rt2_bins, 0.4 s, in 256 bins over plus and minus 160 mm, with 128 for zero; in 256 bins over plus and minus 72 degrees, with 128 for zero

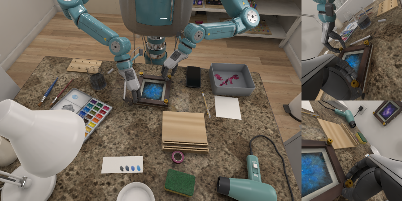R 586 -36 46, 1 -1 -100, 89 45 0, 24, tips 15 28 124, 24 66 126, 7 67 126. L 440 111 47, -1 0 -100, -73 69 1, 24, tips 15 -27 124, 24 -66 125, 6 -66 125. Base. Camera 1072 98 672, -60 -8 -80, -12 99 0

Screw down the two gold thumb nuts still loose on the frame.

0 129 127 128 128 129 178 192 128 128 128 128 128 128 128 128 128 128 127 128 128 128 178 191 128 128 128 128 128 128 128 128 128 128 128 128
